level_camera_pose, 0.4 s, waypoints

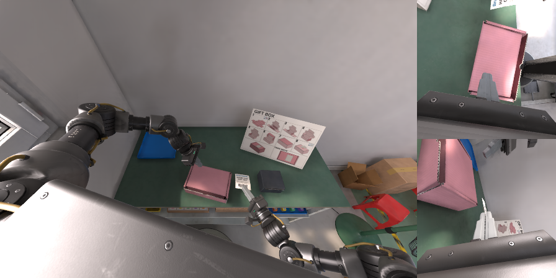R 181 699 244, -42 15 89, 3 -98 19, 0. L -48 675 367, 41 91 -11, -26 0 -97, 0. Base. Camera 1624, 0 78 63, 100 0 0
R545675311458515589503402519000 L488669342541591489474500403000 B500500500

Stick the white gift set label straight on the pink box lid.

R513675318464517592505402520000
